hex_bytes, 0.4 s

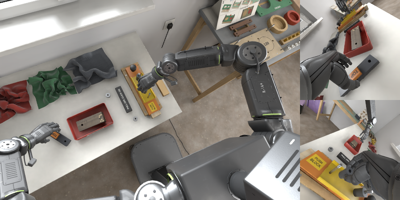R 93 753 273, 0 100 0, -87 0 -49, 17, tips 12 25 104, 18 55 105, 3 55 105, -11 49 103, -24 51 92. L -342 823 45, 0 100 0, -60 0 -80, 48, tips 13 -9 104, 18 -69 105, 3 -70 105, -10 -70 102, -23 -72 92. Base. Camera 866, 14 95 27, 99 -15 0

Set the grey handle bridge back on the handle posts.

8567ED5C0800800800F987FF7ED80C80381A803800800800800800800800800800800800800800800800668800800800800800800800800800800800800800800800800800800
